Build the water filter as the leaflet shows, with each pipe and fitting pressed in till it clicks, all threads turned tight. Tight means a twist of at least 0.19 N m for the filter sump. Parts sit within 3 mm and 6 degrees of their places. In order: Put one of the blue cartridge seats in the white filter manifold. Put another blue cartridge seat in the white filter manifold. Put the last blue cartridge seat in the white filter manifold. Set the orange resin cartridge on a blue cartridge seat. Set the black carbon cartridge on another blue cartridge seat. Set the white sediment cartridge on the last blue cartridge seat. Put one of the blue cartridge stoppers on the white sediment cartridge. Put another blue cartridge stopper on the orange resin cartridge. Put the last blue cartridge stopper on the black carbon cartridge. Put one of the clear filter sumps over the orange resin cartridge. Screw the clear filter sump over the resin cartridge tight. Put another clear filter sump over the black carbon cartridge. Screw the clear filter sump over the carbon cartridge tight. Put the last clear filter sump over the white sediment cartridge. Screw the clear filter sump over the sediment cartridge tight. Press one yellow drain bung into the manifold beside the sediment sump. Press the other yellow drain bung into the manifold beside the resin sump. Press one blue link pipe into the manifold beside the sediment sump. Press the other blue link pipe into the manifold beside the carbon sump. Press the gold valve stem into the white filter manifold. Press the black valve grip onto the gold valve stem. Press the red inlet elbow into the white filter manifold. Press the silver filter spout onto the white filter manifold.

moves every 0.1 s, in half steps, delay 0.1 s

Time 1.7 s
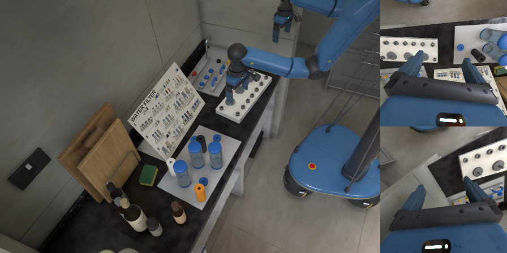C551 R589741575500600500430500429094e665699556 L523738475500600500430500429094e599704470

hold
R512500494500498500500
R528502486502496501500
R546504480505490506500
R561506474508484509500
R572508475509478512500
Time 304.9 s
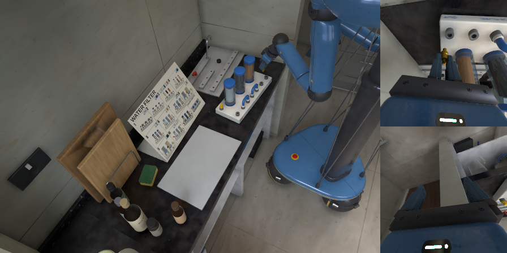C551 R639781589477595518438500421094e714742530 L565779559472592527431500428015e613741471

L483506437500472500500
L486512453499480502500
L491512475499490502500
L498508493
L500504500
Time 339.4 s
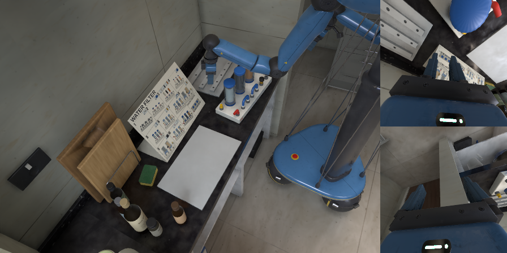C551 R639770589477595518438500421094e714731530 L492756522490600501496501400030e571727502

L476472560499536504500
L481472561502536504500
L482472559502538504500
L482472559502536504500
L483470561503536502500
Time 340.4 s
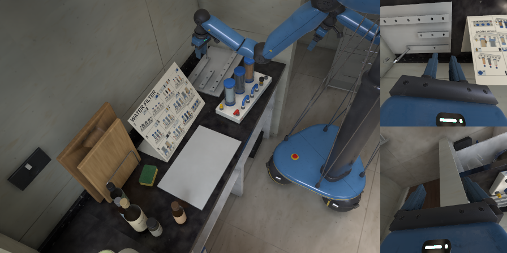C551 R639770589477595518438500421094e714731530 L483740556488599511432500427030e556716516

L493472558503536502500
L493472561503536502500
L496474555502534501500
L499484534502522501500
hold
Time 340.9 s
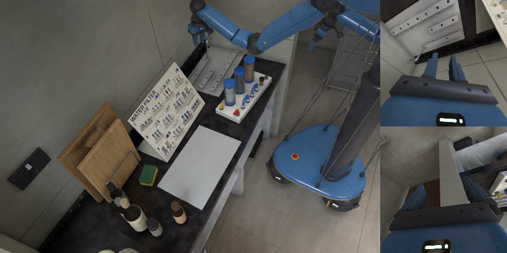C551 R639770589477595518438500421094e714731530 L481733571491598517412500453030e550709524

hold
hold
hold
L499488524502514501500
L498478552502530501500
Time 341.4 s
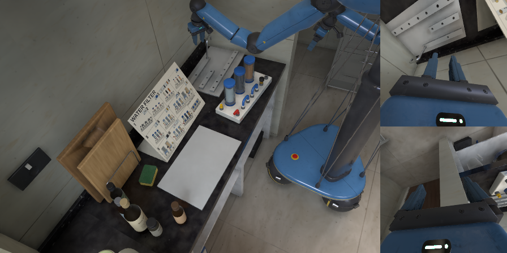C551 R639770589477595518438500421094e714731530 L481733572491598518411500455030e549708525

L501474561503536500500
L502474560504536501500
L503474558504536501500
L505474559504538501500
L505474559504536501500
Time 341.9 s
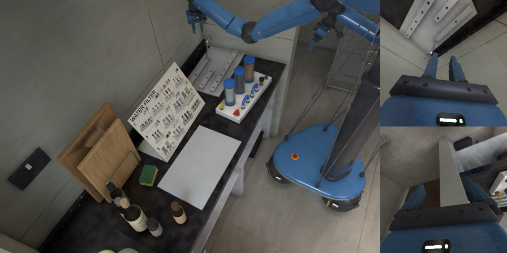C551 R639770589477595518438500421094e714731530 L481726589498597522401501488030e544700533

L506476561504536501500
L509476557504536501500
L513476558504536501500
L515474559504536501500
L519474558506536499500
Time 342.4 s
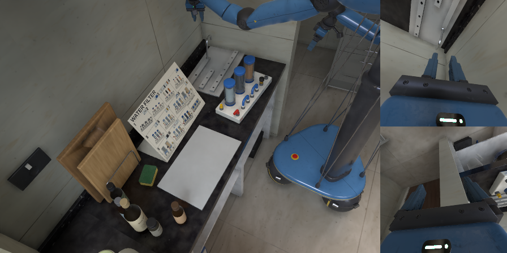C551 R639770589477595518438500421094e714731530 L484719605506597525403500523030e541688542

L526474558504532498500
L529474558504528498500
L528476549503518500500
L523482536502508501500
L514492518
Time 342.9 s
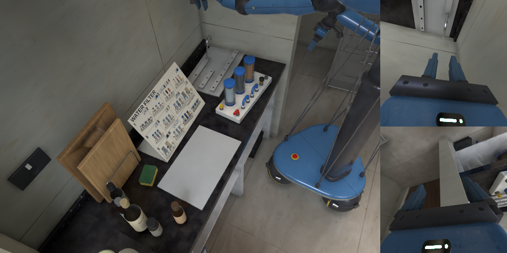C551 R639770589477595518438500421094e714731530 L491713620513596526411500546030e540674551

L502496504
hold
hold
hold
hold
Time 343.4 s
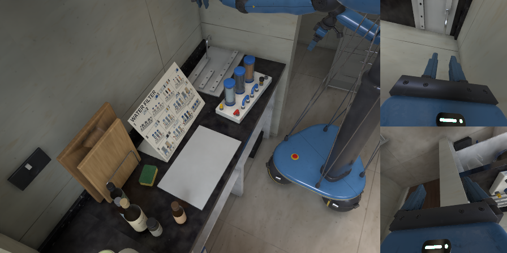C551 R639770589477595518438500421094e714731530 L492712621513596526411500546030e541673552

R500502500 L502502501
R500510500e500510500 L502510501e500508500
R500522500e500524500 L501522498e500522500
R500532500e500536500 L498534499e498534499
R500542500e501540498 L500542500e498540499
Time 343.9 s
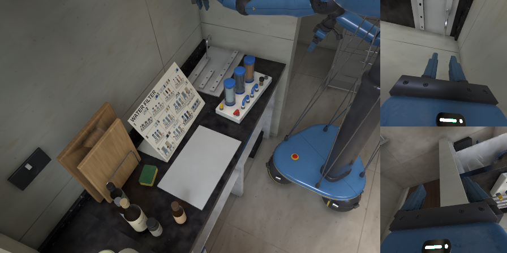C551 R639774589477595518438500421094e714734530 L492716621513596526411500546030e541675552

R500552500e501540498 L500550500e501544498
R501548498e501540498 L500546500e500542500
R501542498e501540498 L500544500e500540500
R500538500e500540500 L500538500e500538500
R500538500e500540500 L501538498e500538500
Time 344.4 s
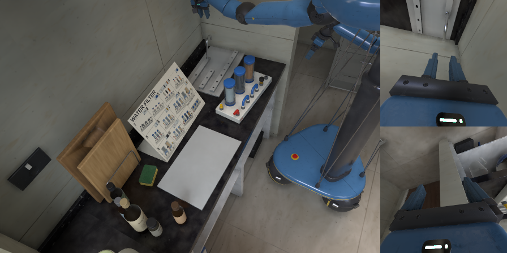C551 R639787589477595518438500421094e715745530 L492729621513596526411500546030e541687552

R500536500e500540500 L500536500e500538500
R500538500e500540500 L500538500e500538500
R500538500e500540500 L500536500e500538500
R500538500e500540500 L501538498e500540500
R500538500e500540500 L501538498e500538500
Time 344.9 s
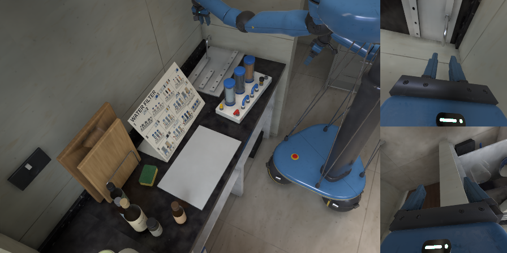C551 R639797589477595518438500421094e714755530 L492739621513596526411500546030e541698552

R501538498e500538500 L500538500e500538500
R501536498e500540500 L500536500e500536500
R500538500e500540500 L500538500e500538500
R500540500e500540500 L500538500e500538500
R500538500e500540500 L500538500e500538500
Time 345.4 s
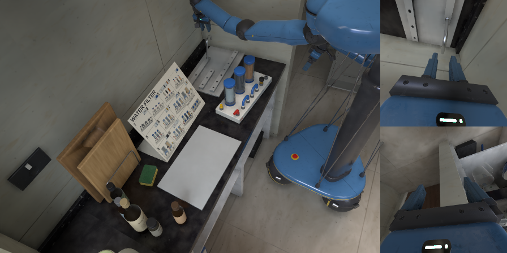C551 R639808589477595518438500421094e714766530 L492750621513596526411500546030e541709552

R500534500e499540502 L500534500e500538500
R500524500e499540502 L501524498e499534502
R500512500e499524502 L501512498e499520502
hold
hold
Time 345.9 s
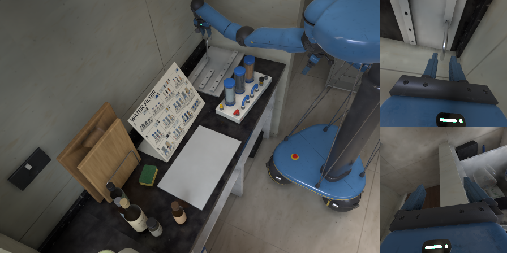C551 R639815589477595518438500421094e714776530 L492757621513596526411500546030e541718552

hold
hold
hold
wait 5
L503510500501500498500
L503520500
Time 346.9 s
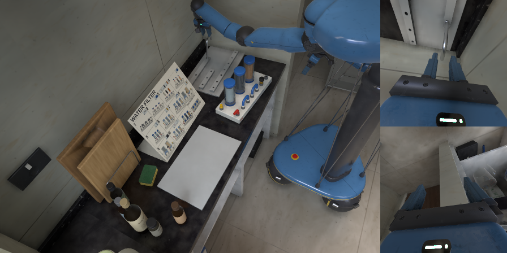C551 R639815589477595518438500421094e714776530 L492757621513596526411500546030e541718552

L501526498
L500530500
L500536500
L500538500
L501536498
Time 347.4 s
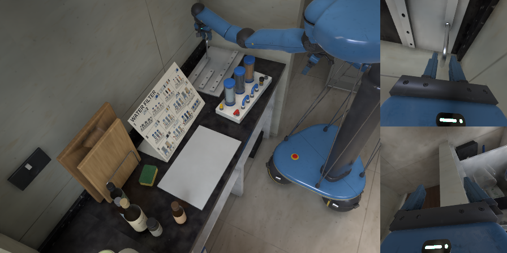C551 R639815589477595518438500421094e714776530 L492764621514595526411500546030e541720551

L500532500
L500524500
L500516500
L501508498
hold
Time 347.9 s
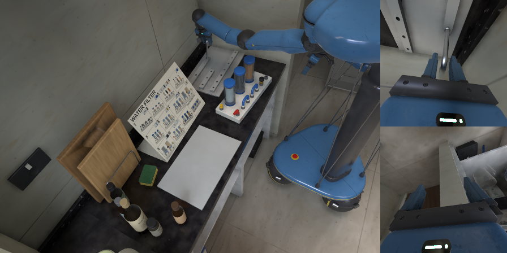C551 R639815589477595518438500421094e714776530 L492772621514595527411500546030e542722551

L500500500
L500500500500502500470
L500498500
hold
hold
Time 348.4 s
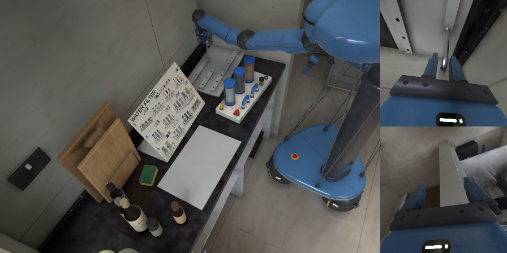C551 R639815589477595518438500421094e714776530 L492773621514595526412500547030e542722551

hold
hold
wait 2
R501498498 L500498500
R501490498e500492500 L500492500e500492500
R500480500e500480500 L500480500e500482500
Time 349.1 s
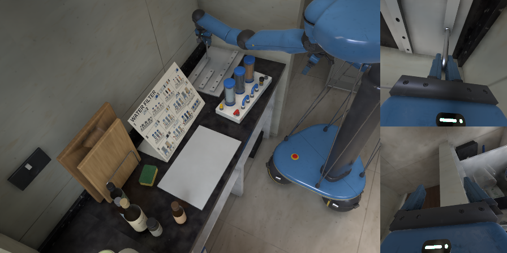C551 R639815589477595518438500421094e714776530 L492773621514595526412500547015e542722551

R500470500e500468500 L500468500e500470500
R500462500e500462500 L501460498e500464500
R500454500e499460502 L501452498e500460500
R500450500e499460502 L500448500e500458500
R500456500e500460500 L500454500e500458500
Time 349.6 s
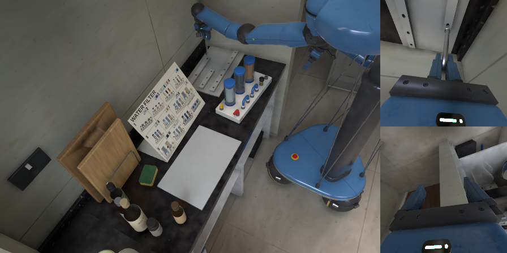C551 R639804589476595519438500421094e714768530 L492762621514595526412500547015e542714551

R500458500e500460500 L500458500e500460500
R500460500e500460500 L500462500e500462500
R501460498e500460500 L500460500e500462500
R501462498e501460498 L501460498e500462500
R500460500e500460500 L501458498e500460500
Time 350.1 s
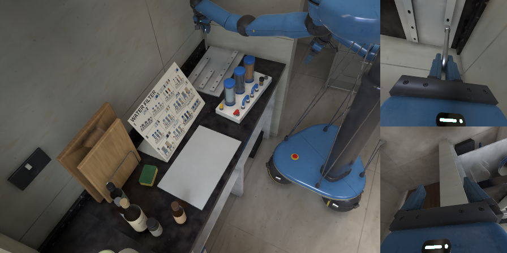C551 R639792589477595518438500421094e714757530 L492751621514595526412500547015e542702551

R500458500e500460500 L500458500e500460500
R500460500e500460500 L500460500e500460500
R500462500e501460498 L500462500e500462500
R500460500e500460500 L500460500e500460500
R501460498e500460500 L500458500e500460500
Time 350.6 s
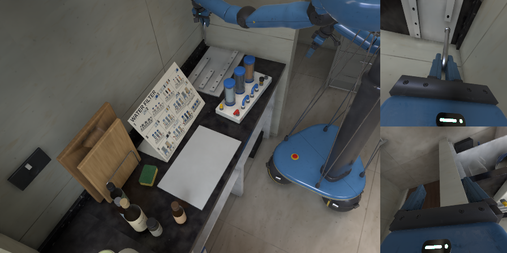C551 R639781589476595518438500421094e714746530 L492740621514595526412500547015e542691551

R500462500e500460500 L501460498e500462500
R500460500e500460500 L501458498e500462500
R500458500e500460500 L500460500e500460500
R500460500e500460500 L500460500e500460500
R500462500e501460498 L500462500e500460500
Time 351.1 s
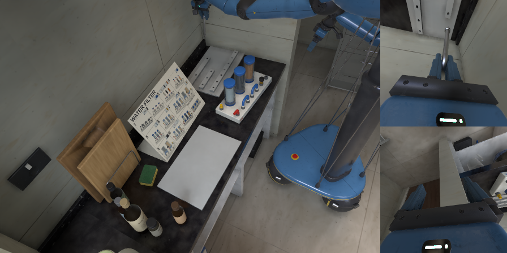C551 R639770589477595518438500421094e714735530 L492728621514595526412500547015e542680551

R502460501e500460500 L500460500e500460500
R503460500e501460498 L500460500e500460500
R501464498e501460498 L501464498e500462500
R500474500e504460498 L501472498e501464498
R500484500e501472498 L500482500e500476500
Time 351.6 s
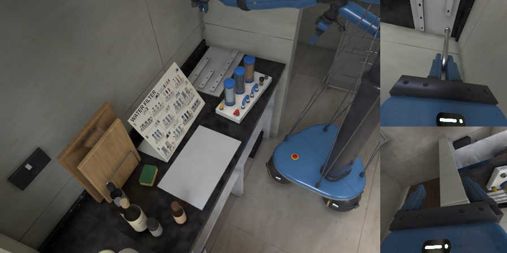C551 R639760589476595518438500421094e714723530 L492718621514595526412500547015e542669551

hold
hold
hold
hold
hold
